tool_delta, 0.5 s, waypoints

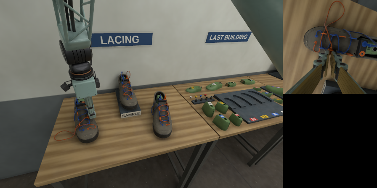R -243 476 497, -4 99 9, -43 -10 90, 5. Camera 585, 2 56 83, 100 -3 0

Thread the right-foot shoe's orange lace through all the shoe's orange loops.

R473501496500501501495
